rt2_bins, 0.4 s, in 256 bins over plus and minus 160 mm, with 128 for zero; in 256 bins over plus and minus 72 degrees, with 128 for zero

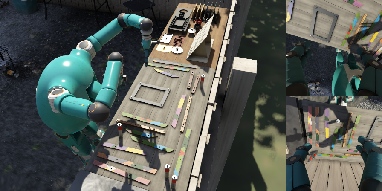R 325 -102 1141, -1 0 -100, 3 100 0, 113, tips 0 -66 146, 12 64 147, -12 64 147. L 436 239 1151, 0 0 -100, 7 -100 0, 113, tips 0 66 146, 12 -64 147, -12 -64 147. Base. Camera 620 -1138 2134, -11 72 -69, 99 13 -2

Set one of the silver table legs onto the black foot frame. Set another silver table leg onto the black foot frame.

0 185 82 78 129 127 117 81 128 134 128 128 116 128 128 116 128 100 65 76 129 128 155 79 128 122 128 128 139 128 128 139 128 128 128 128
